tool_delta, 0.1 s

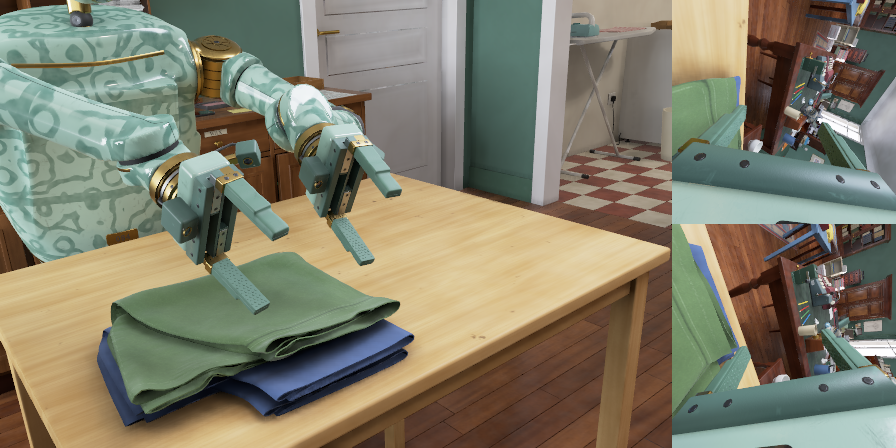R -84 248 579, 65 46 -60, 28 -88 -38, 100. L 33 250 697, 43 47 -77, 27 -88 -38, 100. Base. Camera 406, -2 34 94, 100 5 0

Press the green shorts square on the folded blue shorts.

R500497466504499501502 L499499470505501499503 B500500500
